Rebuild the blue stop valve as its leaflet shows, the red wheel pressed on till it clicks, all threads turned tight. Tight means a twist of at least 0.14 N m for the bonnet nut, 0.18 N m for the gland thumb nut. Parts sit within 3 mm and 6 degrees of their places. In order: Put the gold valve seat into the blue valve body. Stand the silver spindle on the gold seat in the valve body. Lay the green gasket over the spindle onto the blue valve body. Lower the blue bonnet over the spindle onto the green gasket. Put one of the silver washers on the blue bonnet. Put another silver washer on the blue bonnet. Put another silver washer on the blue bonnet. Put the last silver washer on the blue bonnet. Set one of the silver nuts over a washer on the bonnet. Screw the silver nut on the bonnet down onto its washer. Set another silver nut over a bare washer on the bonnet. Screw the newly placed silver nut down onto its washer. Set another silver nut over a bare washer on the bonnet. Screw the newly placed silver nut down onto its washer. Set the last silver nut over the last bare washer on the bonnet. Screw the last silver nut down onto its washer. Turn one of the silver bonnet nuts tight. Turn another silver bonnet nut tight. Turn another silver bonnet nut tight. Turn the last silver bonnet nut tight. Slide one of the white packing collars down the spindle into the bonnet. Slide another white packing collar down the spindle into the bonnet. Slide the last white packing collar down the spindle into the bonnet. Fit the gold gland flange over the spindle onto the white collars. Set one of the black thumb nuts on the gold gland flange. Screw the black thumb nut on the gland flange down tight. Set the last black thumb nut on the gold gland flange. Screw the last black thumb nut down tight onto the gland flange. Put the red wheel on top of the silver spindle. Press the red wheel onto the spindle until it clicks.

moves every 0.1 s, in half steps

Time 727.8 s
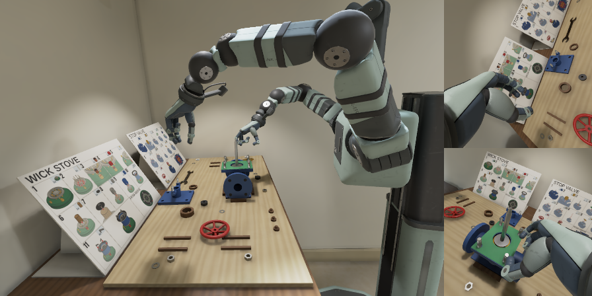C514 R521552481496587451400499508028t513512591i513567591m505537562r492534556e604503544 L470526402500600500586500449031t512482604i520440605m505439606r492466555e551479353

R492450602527502498500
R491446610529502497500
R491446610531502497500e508472486
R491446610531504497500e500472483
R491446610531504497500
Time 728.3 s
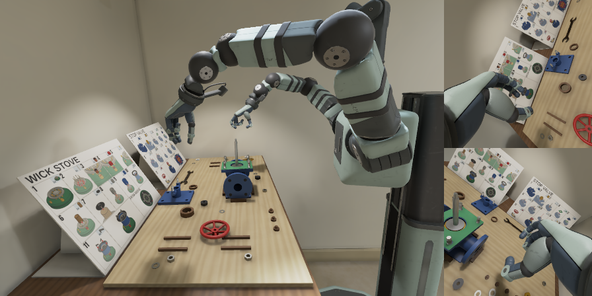C514 R519538512497597476400500510028t513512591i513567591m505537562r492534556e609496541 L470526402500600500586500449031t512482604i520440605m505439606r492466555e551479353

R490448606529502497500
R493452598527502496500
R495462578522502498500
R497472557518502498500
R499482534512502498500
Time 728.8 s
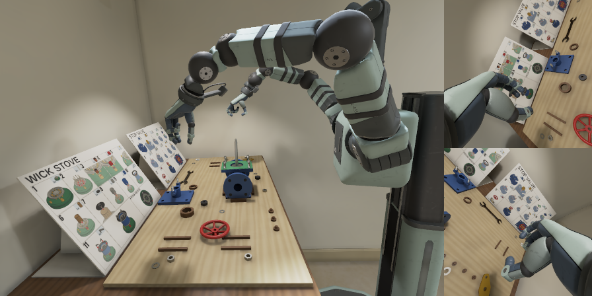C514 R517527536500600497401500512028t513512591i513567591m505537562r492534556e607488535 L470526402500600500586500449031t512482604i520440605m505439606r492466555e551479353

R500490515506500500500
R500496504
hold
hold
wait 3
R503500497
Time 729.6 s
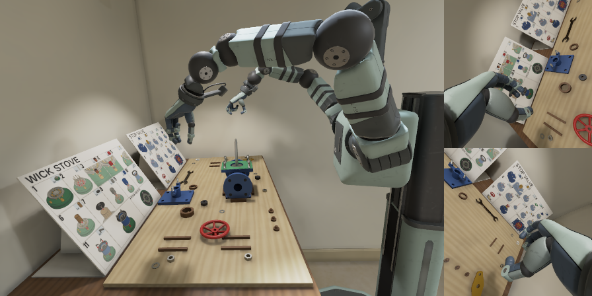C514 R516526539500600500401500512028t513512591i513567591m505537562r492534556e607488534 L470526402500600500586500449031t512482604i520440605m505439606r492466555e551479353

hold
hold
B500499500
B503491500
B507476500
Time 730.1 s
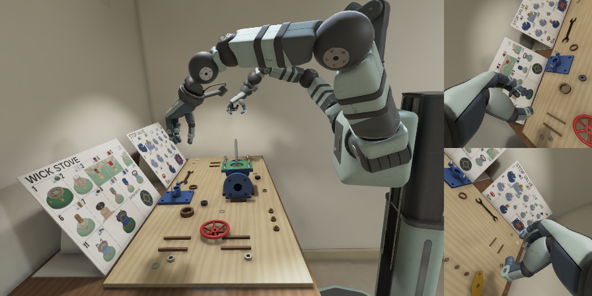C514 R516526539500600501401500512028t513512591i513567591m505537562r492534556e607488535 L470526403500600501586501449031t512482604i520440605m505439606r492466555e551479354

L503498508498500499500 B511462500
B513455499
B513457499
B510467499
B505484500
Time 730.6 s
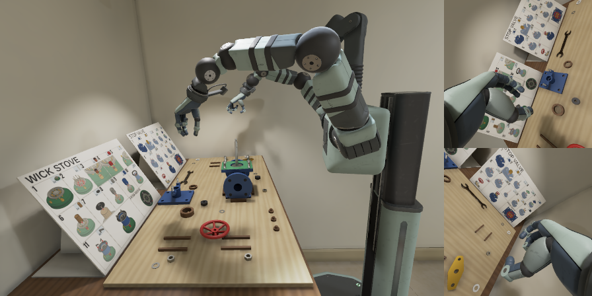C514 R518527566500600499401500512028t513512591i513567591m505537562r492534556e608488557 L471526429500600499586499448031t512482604i520440605m505439606r492466555e552479377

hold
hold
hold
hold
hold
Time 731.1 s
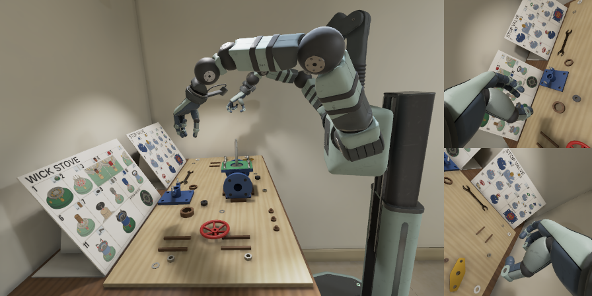C514 R517526562500600500401500512028t513512591i513567591m505537562r492534556e608488558 L471526425500600500586500449031t512482604i520440605m505439606r492466555e552479377

hold
hold
hold
hold
L495510507500498500500i500499500m500499500
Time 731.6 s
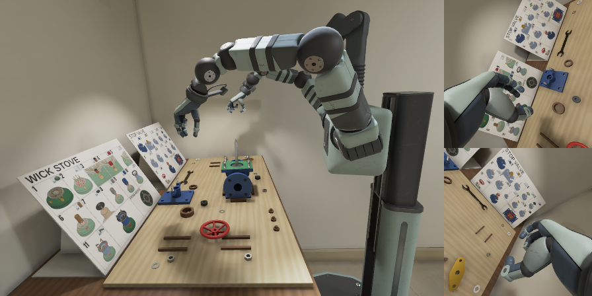C514 R518526562500600500401500512028t513512591i513567591m505537562r492534556e608488558 L471526426500600500586500449031t512482604i520440605m505439606r492466555e552479377

L488526519500496500500t500504500i500496500m500496500
L479546532500492500500t500507500i500492500m500492500
L469564541500490500500t500510500i500490500m500490500
L460580551499488502500
L455588560499484502500
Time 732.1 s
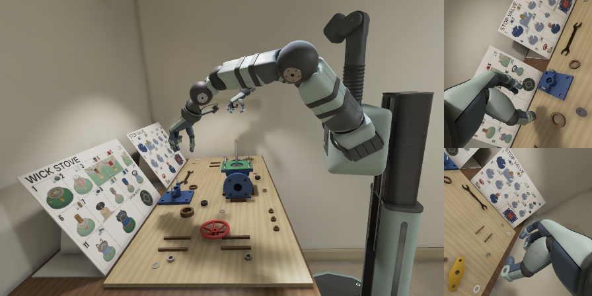C514 R518526562500600500401500512028t513512591i513567591m505537562r492534556e608488558 L462543437500600499590500457050t512492604i520429606m505429606r492466555e543483385

L453592563502484501500
L456592562502484501500
L457590558499486502500
L459584555499486502500
L467568545501488503500
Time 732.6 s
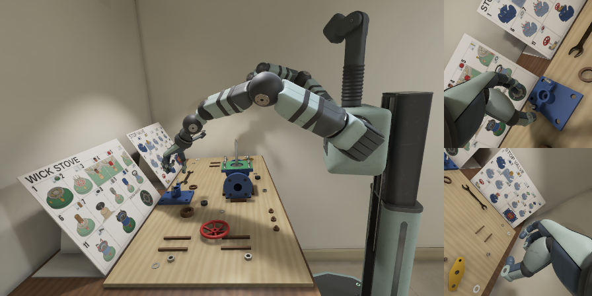C514 R518526563500600500401500512028t513512591i513567591m505537562r492534556e608488558 L449568454500600500595499470052t512493604i520428605m505428606r492466555e529497405

L476548533501492503500
L486528518500496500500
L493514506500498500500
L500504500
hold
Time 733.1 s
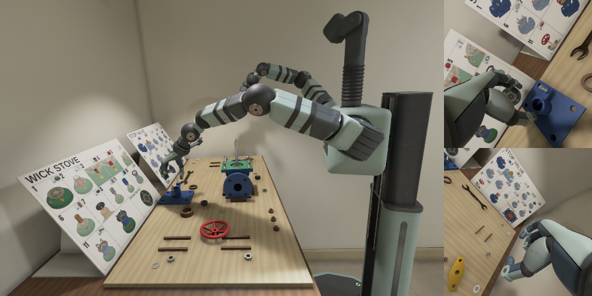C514 R518526563500600500401500512028t513512591i513567591m505537562r492534556e608488558 L446574458500600500596500473052t512493604i520428605m505428606r492466555e526504413

hold
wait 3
L500498496
L500498494
hold
hold
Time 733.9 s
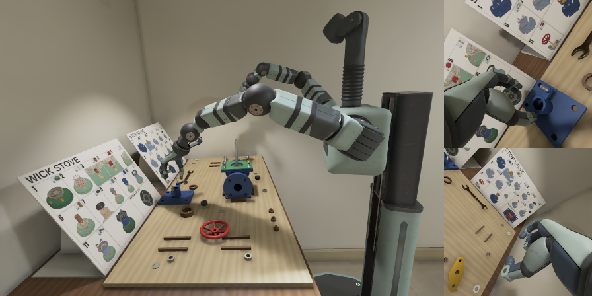C514 R518526563500600500401500512028t513512591i513567591m505537562r492534556e608488558 L446573457500600500596500473052t512493604i520428605m505428606r492466555e526504412

hold
L503512499
L503528499500498500500
L505538498
L504540500
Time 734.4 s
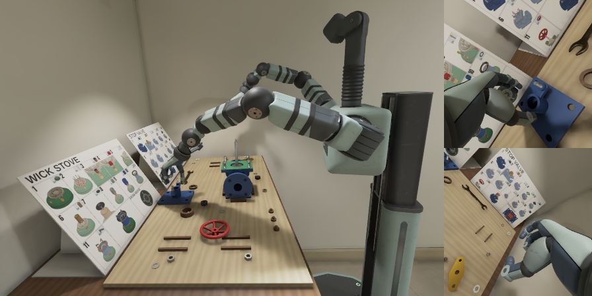C514 R518526563500600500401500512028t513512591i513567591m505537562r492534556e608488558 L446580457500600500597500474052t512493604i520428605m505428606r492466555e525506413

L504536500
L505532498
L503524497
L501516498
hold
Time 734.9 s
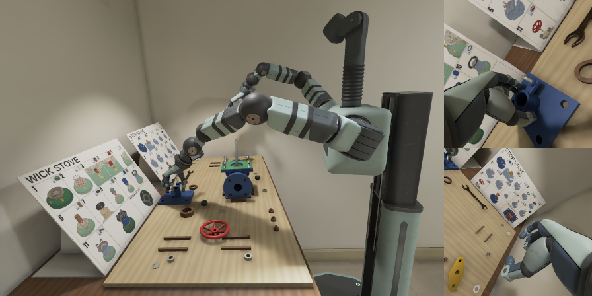C514 R518526563500600500401500512028t513512591i513567591m505537562r492534556e608488558 L446587457500600500597500474052t512493604i520428605m505428606r492466555e523510413

hold
hold
L503498497t500497500i500501500m500502500
Lt500494500i500504500m500505500
Lm500505500
Lt500495500i500505500m500505500
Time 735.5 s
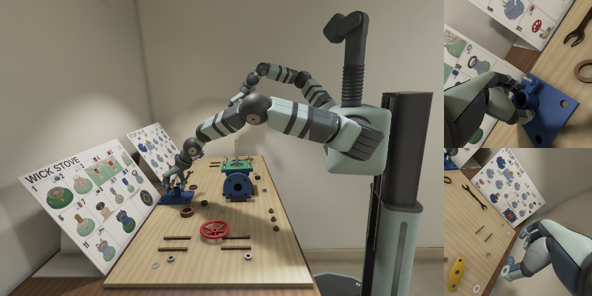C514 R518526563500600500401500512028t513512591i513567591m505537562r492534556e608488558 L446587457500600500597500474043t512488604i520432605m505433606r492466555e523510413

Lt500496500i500505500m500506500
Lt500496500i500505500m500506500
Lt500496500i500505500m500506500
Lt500496500i500505500m500506500
Lt500501500i500506500m500506500
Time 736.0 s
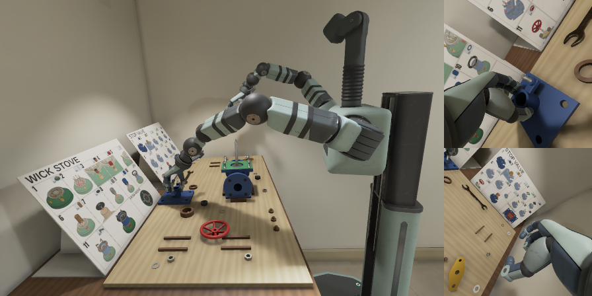C514 R518526563500600500401500512028t513512591i513567591m505537562r492534556e608488558 L446587457500600500597500474031t512484605i520439606m505441606r492466555e523510413

Lt501500500i500501500m500501499
Lt501495499i500502499m500502498
Lt501489498i500503499m500503498r500500498
Lt501487498i499505499m500505499
Lm500506499r500500497
Li499506499
Lt500489498m500506498r500500498
